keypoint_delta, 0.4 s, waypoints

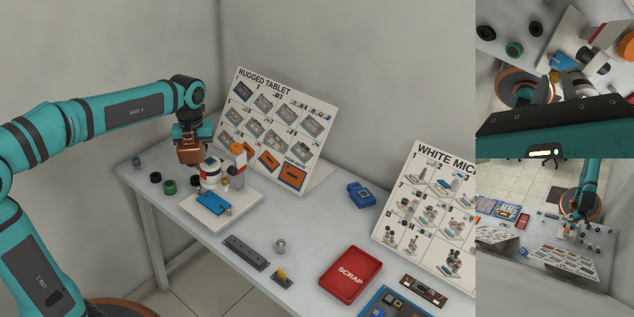R -142 773 971, 5 100 -5, 100 -5 1, 25. Base. Camera 934, -2 62 78, 100 3 0

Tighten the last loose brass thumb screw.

R500496500506499480495501523 B501500500
